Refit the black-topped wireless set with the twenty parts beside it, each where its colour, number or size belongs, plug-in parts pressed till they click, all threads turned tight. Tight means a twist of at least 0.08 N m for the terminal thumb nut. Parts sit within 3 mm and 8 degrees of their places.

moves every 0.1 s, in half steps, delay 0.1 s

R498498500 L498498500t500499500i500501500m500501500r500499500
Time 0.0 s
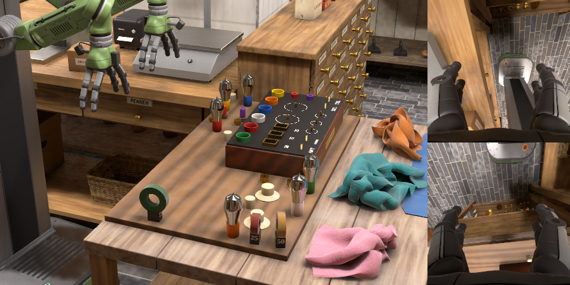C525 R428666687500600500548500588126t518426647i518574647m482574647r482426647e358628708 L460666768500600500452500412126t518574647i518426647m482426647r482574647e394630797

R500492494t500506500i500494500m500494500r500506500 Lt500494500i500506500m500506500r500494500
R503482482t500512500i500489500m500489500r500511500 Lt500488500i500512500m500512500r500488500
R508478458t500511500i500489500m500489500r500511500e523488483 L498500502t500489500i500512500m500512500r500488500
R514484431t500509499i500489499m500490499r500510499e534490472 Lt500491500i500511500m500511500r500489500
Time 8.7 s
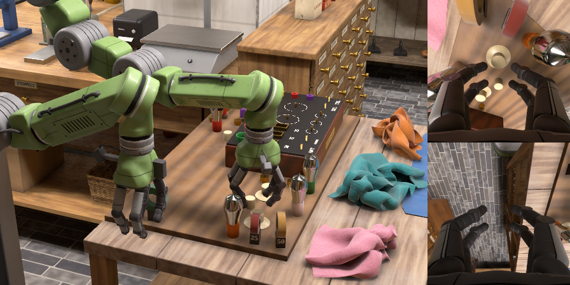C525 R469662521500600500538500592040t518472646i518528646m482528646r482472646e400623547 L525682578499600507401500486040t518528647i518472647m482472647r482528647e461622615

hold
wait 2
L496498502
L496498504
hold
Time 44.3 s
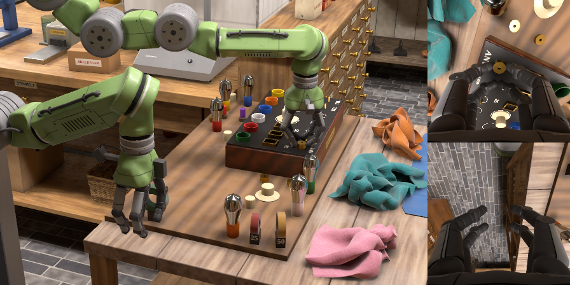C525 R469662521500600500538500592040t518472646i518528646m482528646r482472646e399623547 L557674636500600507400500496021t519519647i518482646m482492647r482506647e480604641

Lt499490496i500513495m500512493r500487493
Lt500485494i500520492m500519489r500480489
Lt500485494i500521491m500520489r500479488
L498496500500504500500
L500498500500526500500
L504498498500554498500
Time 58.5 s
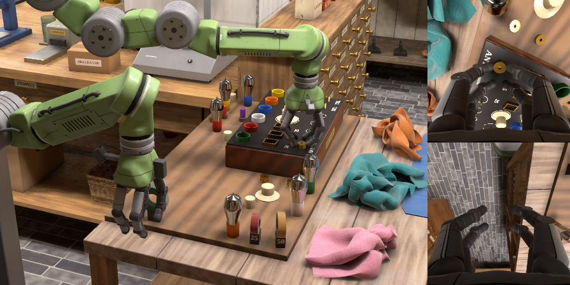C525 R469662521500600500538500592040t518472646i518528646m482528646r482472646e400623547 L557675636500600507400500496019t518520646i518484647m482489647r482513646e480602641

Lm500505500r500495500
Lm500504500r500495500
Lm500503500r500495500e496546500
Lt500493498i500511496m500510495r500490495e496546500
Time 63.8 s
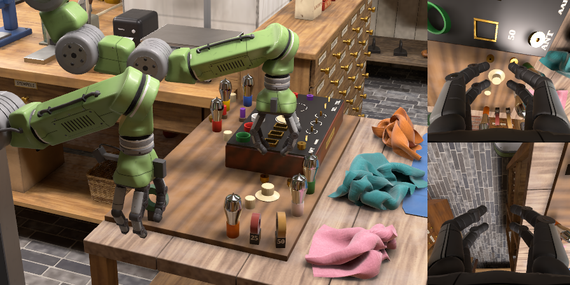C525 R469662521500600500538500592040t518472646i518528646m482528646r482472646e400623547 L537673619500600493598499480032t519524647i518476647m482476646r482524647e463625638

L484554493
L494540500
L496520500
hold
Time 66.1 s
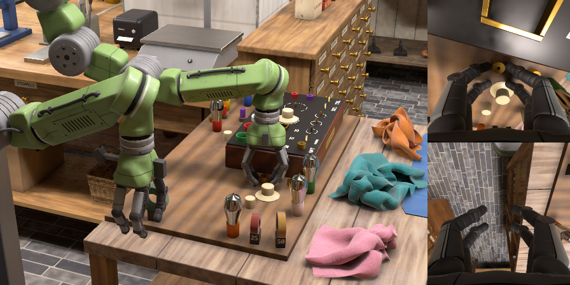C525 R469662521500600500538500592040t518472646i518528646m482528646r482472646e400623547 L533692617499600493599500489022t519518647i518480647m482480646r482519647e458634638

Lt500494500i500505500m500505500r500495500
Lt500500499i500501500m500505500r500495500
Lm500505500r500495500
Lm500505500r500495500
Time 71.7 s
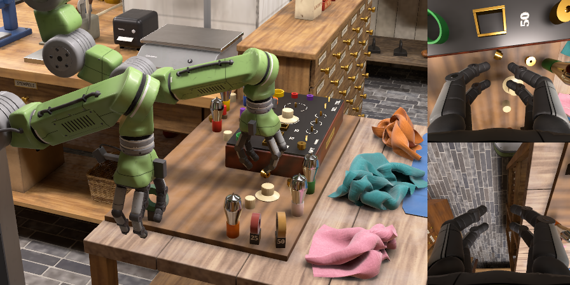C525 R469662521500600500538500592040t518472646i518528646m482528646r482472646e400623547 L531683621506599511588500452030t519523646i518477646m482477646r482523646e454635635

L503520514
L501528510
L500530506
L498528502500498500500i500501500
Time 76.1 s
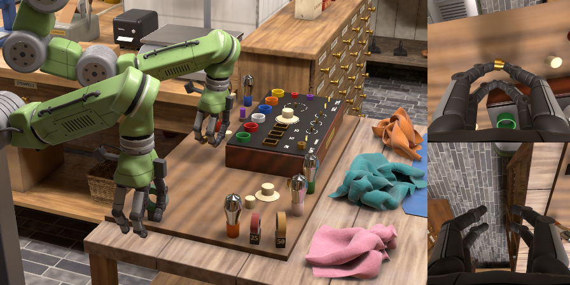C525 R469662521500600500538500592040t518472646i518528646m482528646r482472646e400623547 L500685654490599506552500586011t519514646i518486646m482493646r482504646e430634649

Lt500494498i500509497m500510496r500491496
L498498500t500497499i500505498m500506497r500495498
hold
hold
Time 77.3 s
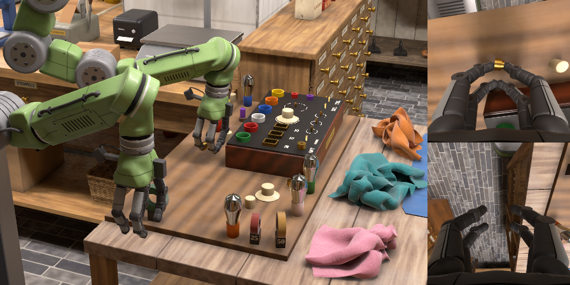C525 R469662521500600500538500592040t518472646i518528646m482528646r482472646e400623547 L500688654489599506552500586012t519514646i518486646m482492647r482504646e430634649

L498518500
L498518500
L498516500
L498512500
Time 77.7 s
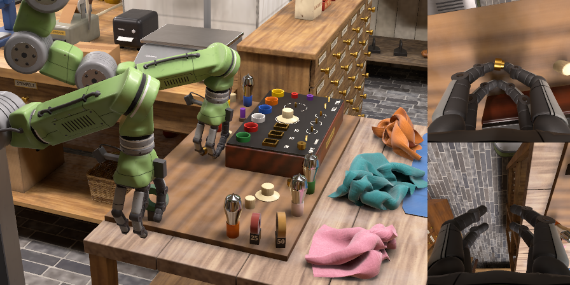C525 R469662521500600500538500592040t518472646i518528646m482528646r482472646e400623547 L500691654489599507552500586012t519514646i518486646m482492647r482504646e430636649

L498508500
Lt500497499i500504499m500505498r500496498
Lt500499500i500501500m500502500r500498500
L498502500t500501500i500499500m500499500r500501500
Lt500502500i500499500m500498500r500501500
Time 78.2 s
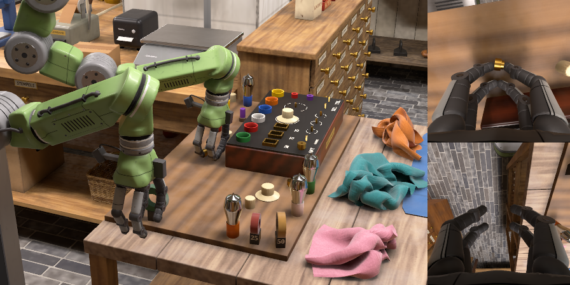C525 R469662521500600500538500592040t518472646i518528646m482528646r482472646e400623547 L500692654490599507552500586014t519515647i518485646m482492647r482505647e430637649

Lt500502500i500498500m500497500r500502500
Lt500503500i500498500m500496500r500503500
Lt500505500i500494500m500491501r500509500
Lt500506500i500493500m500485501r500519500
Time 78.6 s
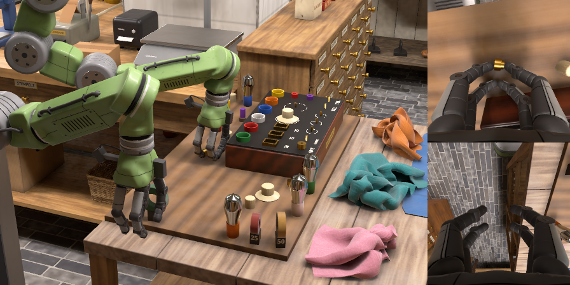C525 R469662521500600500538500592040t518472646i518528646m482528646r482472646e400623547 L500693654490599506552500586019t519518647i518483646m482490646r482506646e430637649

Lt500503500i500495500m500483501r500521500
Li500499500m500484501r500518500
Lm500488501r500512500
L496494500m500491501r500502501
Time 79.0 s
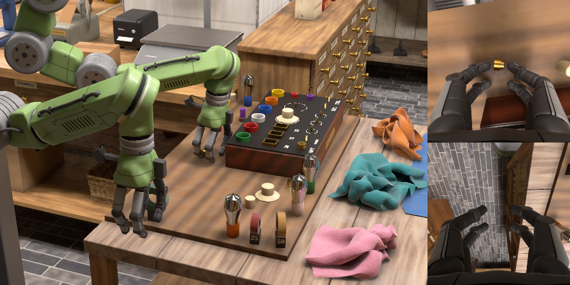C525 R469662521500600500538500592040t518472646i518528646m482528646r482472646e400623547 L500693654490599506551500586028t519522647i518478646m482476646r482528645e430637649

L496488500r500495501
L498476500m500500501r500493501
L498468500m500506500
L498460502m500507500r500497500
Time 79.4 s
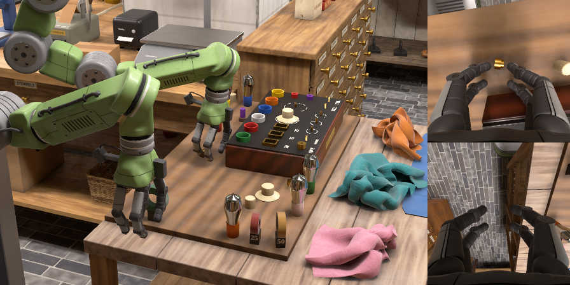C525 R469662521500600500538500592040t518472646i518528646m482528646r482472646e400623547 L500689654489599507552500586027t519522647i518478646m482473647r482523647e430635649

L498460500m500506500
L498470500
L498482500
hold
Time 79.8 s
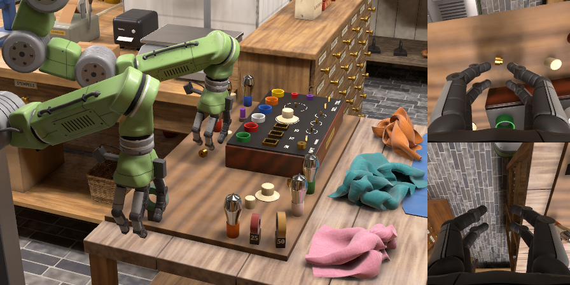C525 R469662521500600500538500592040t518472646i518528646m482528646r482472646e400623547 L500683654490599506552500586027t519522647i518479646m482478647r482522647e430632649

hold
hold
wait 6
L498482500502508504500t500502500i500498500m500498500r500502500
L498466500507520510500t500503500i500497500m500497500r500503500
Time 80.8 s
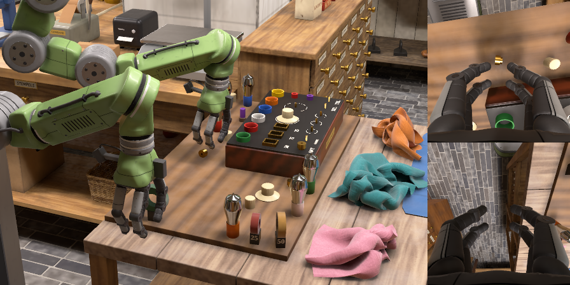C525 R469662521500600500538500592040t518472646i518528646m482528646r482472646e400623547 L500682654489599507552500585027t519522647i518478646m482479647r482522647e431631649

L496464500515534517500
L494472500521546523500
L494480498525552525500
L494486498529552524500
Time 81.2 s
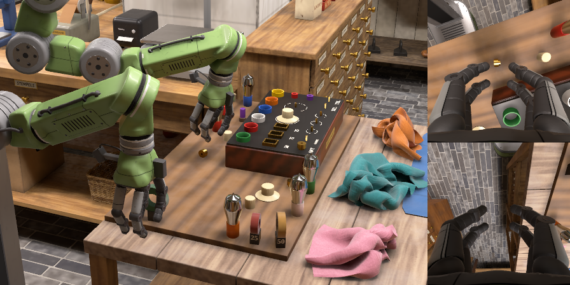C525 R469662521500600500538500592040t518472646i518528646m482528646r482472646e400623547 L499676655480595522573500569033t519525647i518476646m482476647r482525647e436625646

L492492498531552520500
L490494497531552516500
L490496497533552514500
L488498499535552512500e471532484
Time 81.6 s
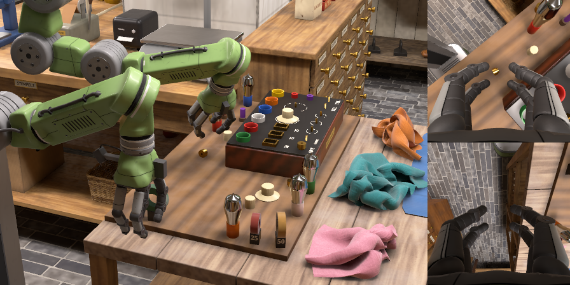C525 R469663521500600500538500592040t518472646i518528646m482528646r482472646e400623547 L498674655481585550593499537033t519525647i518476646m482476647r482525647e435629642

Re502498498 L488500499536552508500e459536490
L488502499536552504500
L488502501536552500500e440544506
L488502501536554496500
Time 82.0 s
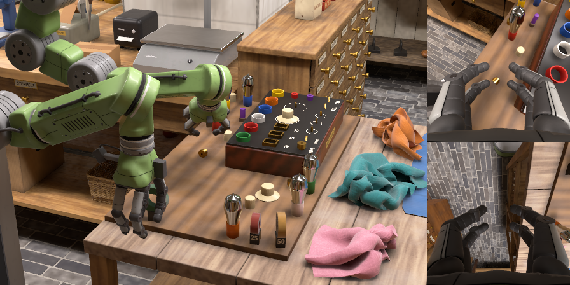C525 R469663521500600500538500592040t518472646i518528646m482528646r482472646e400622547 L497673656500568573600500500033t519525647i518476646m482476647r482525647e424637641

L488504503536554494500
L488506505535552490500
L488510505535552486500
L490516503533550486500
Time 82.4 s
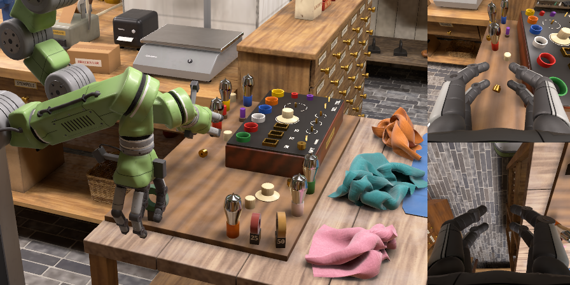C525 R469662521500600500538500592040t518472646i518528646m482528646r482472646e400622547 L496674656528551581595499467033t519525647i518476646m482476647r482525647e412643646

L492524504525538487500
L494526504515524491500
L496518502506512494500
hold
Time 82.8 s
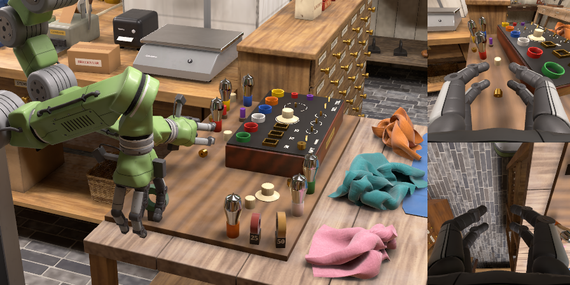C525 R469662521500600500538500592040t518472646i518528646m482528646r482472646e400622547 L495678657554533577582500443033t519525647i518476646m482476647r482525647e401645654

hold
hold
hold
hold
hold
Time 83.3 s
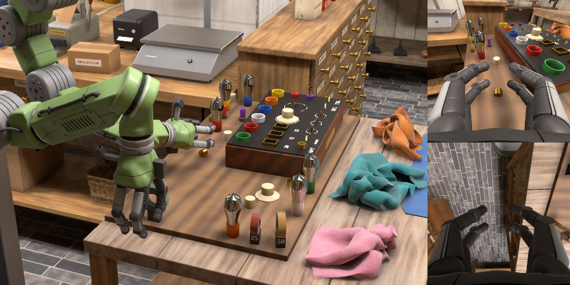C525 R469662521500600500538500592040t518472646i518528646m482528646r482472646e400622547 L495679657556532577581500441033t519525647i518476646m482476647r482525647e400645655

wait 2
L500504500
L500508502
L500516502
L500522502
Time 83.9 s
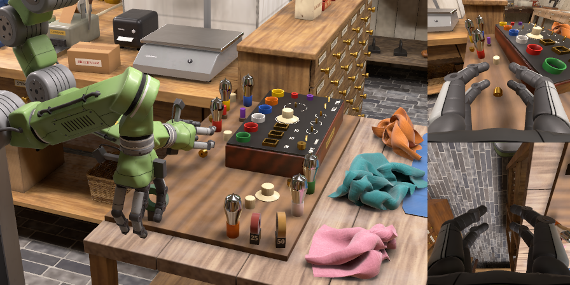C525 R469662521500600500538500592040t518472646i518528646m482528646r482472646e400622547 L495681657556532577581500441033t519525647i518476646m482476647r482525647e400646654

L500528502
L500528502
L498528502
L498524500
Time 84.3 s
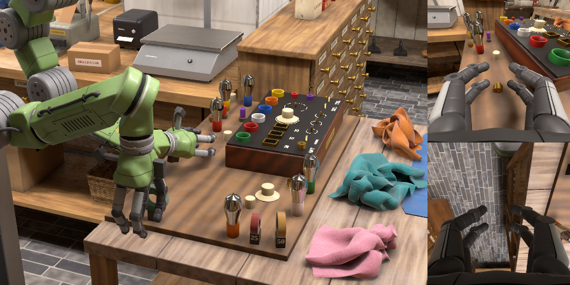C525 R469662521500600500538500592040t518472646i518528646m482528646r482472646e400622547 L496687657556532577581500441033t519525647i518476646m482476647r482525647e401647654

L498518500
L498510500t500497500i500502500m500503500r500497500
L498504500t500495500i500504500m500506500r500495500
Lt500495500i500504500r500495500
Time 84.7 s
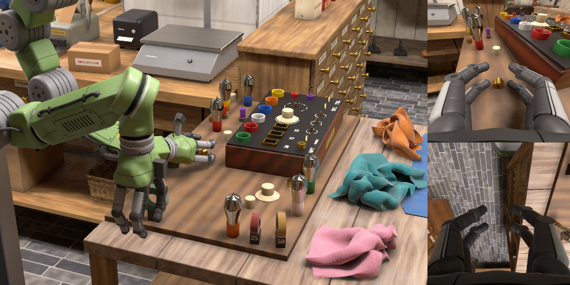C525 R469662521500600500538500592040t518472646i518528646m482528646r482472646e400622547 L496689657556532577581500441031t519523647i518476646m482477647r482524647e401648653

Lt500495500i500504500m500506500r500495500
Lt500495500i500504500m500506500r500495500
Lt500495500i500504500m500506500r500495500
Lt500495500i500504500m500506500r500495500
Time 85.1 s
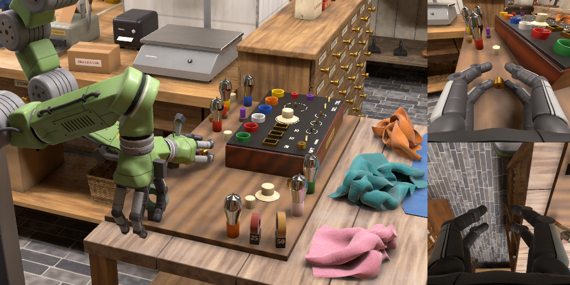C525 R469662521500600500538500592040t518472646i518528646m482528646r482472646e400622547 L496689657556532577581500441018t519516647i518482646m482484647r482518647e401648653

Lt500495500i500504501m500501500r500500499
Lt500495500i500504500m500500499r500500499
Lt500495500i500505500
Lt500495500i500506500
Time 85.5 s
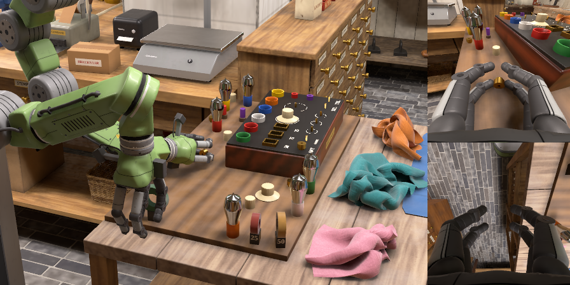C525 R469662521500600500538500592040t518472646i518528646m482528646r482472646e400622547 L496689657556532577581500441009t519510647i518486647m482484647r482519647e401648653

Lt500495500i500505500
Lt500496500i500505500
Li500506500
L498496502t500499499i500502499m500502499r500498499
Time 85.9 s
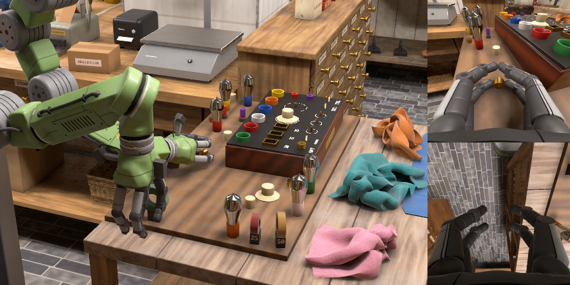C525 R469662521500600500538500592040t518472646i518528646m482528646r482472646e400622547 L496689657556532577581500441000t519505647i518491647m482483647r482518647e401648653

L498484500498498500500t500495498i500506497m500508498r500493498
L496474498496496502500t500496498i500504497m500506498r500495499
L493472486490490507500r500495499
L492478471483482511500
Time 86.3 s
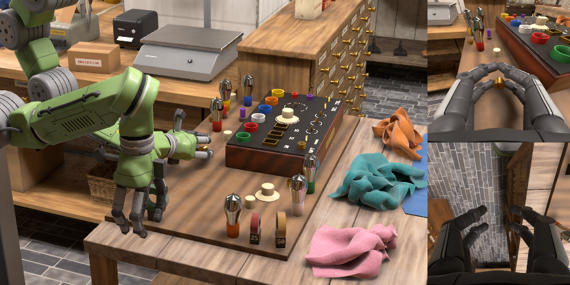C525 R469662521500600500538500592040t518472646i518528646m482528646r482472646e400622547 L495686656553536577583500444000t519504646i518492646m482485647r482518647e402647653

L492482459475474515500
L493488455469468518500
L495490454465466518500i500505498
L497490456463466514500
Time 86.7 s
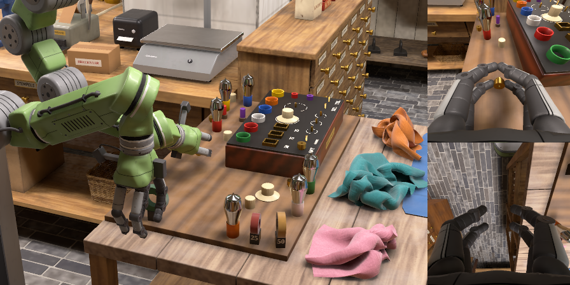C525 R469663521500600500538500592040t518472646i518528646m482528646r482472646e400622547 L493684647532556576592500462000t519504646i518492646m482485646r482518647e412644645

L498492458463466512500
L502494460463466510500
L506494462461466508500
L508494462462468506500
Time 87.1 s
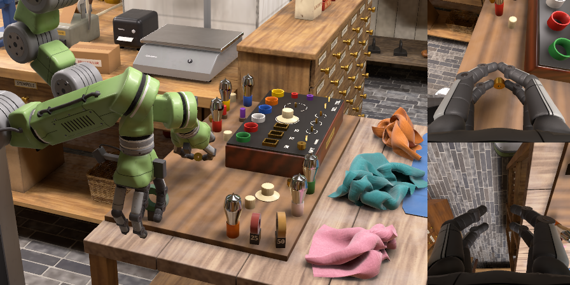C525 R469662521500600500538500592040t518472646i518528646m482528646r482472646e400623547 L493683638510576564599499485000t519504646i518492646m482485646r482518647e422638640

L512496465462468504500i500504498
L514498467462468502500
L518498467460466500500
L520498467460468496500
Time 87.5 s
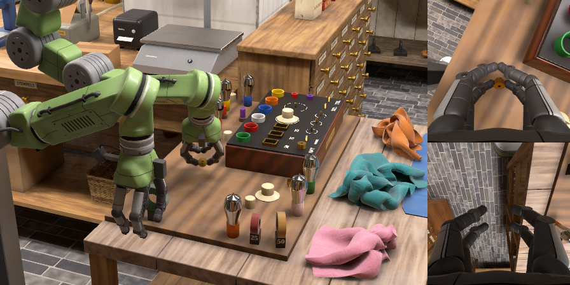C525 R469663521500600500538500592040t518472646i518528646m482528646r482472646e400623547 L496683630496591542600500509000t519504646i518491646m482485646r482518647e429631638

L524498469462468494500
L524500471462468492500
L528500472463468490500t500498498
L530504474465468488500
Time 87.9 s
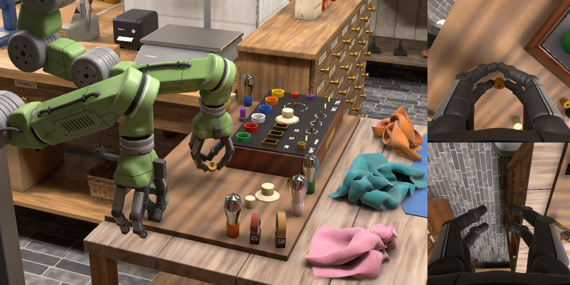C525 R469662521500600500538500592040t518472646i518528646m482528646r482472646e400622547 L501684623495599515595500532000t519504646i518491646m482485646r482518647e432629640

L531506476467468486500t500498499
L531508480469472484500
L523512485479480487500
L513516491488488493500
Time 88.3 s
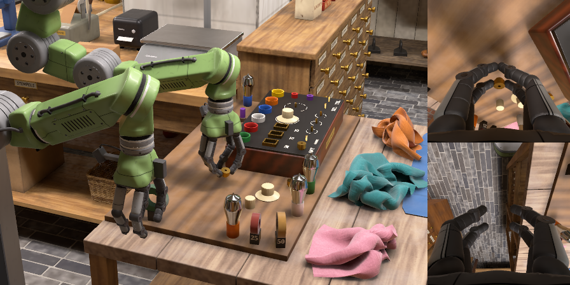C525 R469662521500600500538500592040t518472646i518528646m482528646r482472646e400622547 L508686618503600494587500550000t519505646i518492646m482485646r482518647e432632642

L504512496494494496500
hold
hold
hold
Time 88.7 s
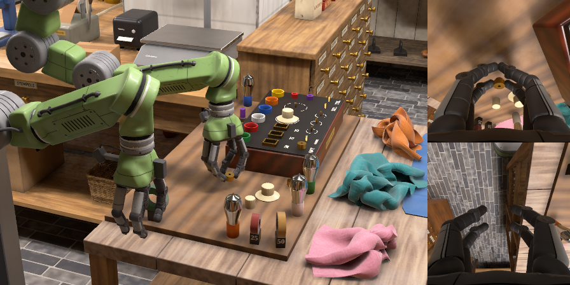C525 R469662521500600500538500592040t518472646i518528646m482528646r482472646e400622547 L509687617505600492585500552000t519505646i518492646m482485646r482518647e431633642

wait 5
L498506500e502490500
L498512500
L498518500t500498499
L498520502
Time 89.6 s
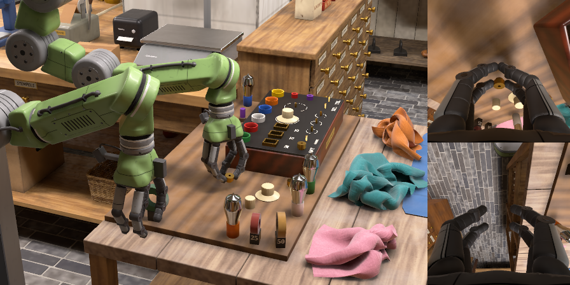C525 R469662521500600500538500593040t518472646i518528646m482528646r482472646e400622547 L509689617505600492585500552000t519505646i518492646m482485646r482518647e431633642

L498516500i500503499
L498512500
L498508500
hold
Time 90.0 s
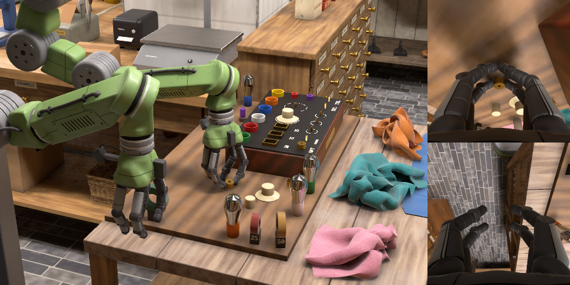C525 R469663521500600500538500592040t518472646i518528646m482528646r482472646e400622547 L509693617505600492586500552000t519505646i518492646m482485646r482518647e431634642

Lt500504500i500499500m500502499r500498499
Lt500513501i500490501m500496500r500502500
L498502502t500519501i500484501m500492500r500505500
Lt500518501i500483501m500492500r500505500
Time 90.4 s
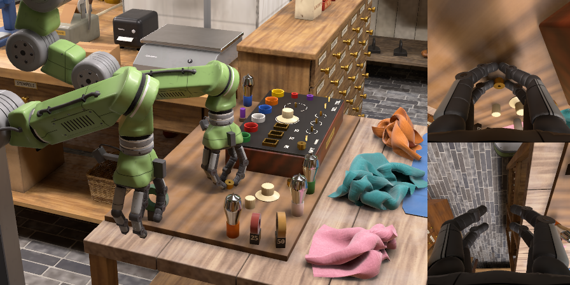C525 R469662521500600500538500592040t518472646i518528646m482528646r482472646e400622547 L509693617505600492586500552005t519510646i518489646m482483646r482519647e431634642

Lt500514501i500485501
Lt500510500i500489501m500498500
Li500492501
Lt500502500i500496501m500502500r500499500
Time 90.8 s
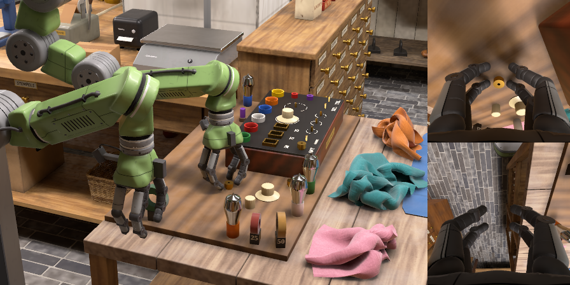C525 R469662521500600500538500592040t518472646i518528646m482528646r482472646e400622547 L509693617505600492586499552032t519525646i518477646m482476647r482523647e431634642

L496496500t500493499i500505499m500507498r500493498
L496488500t500488498i500512497m500513496r500487496
L498476500t500488497i500515496m500514495r500486495
L498466500t500502502i500496502m500494502r500506502
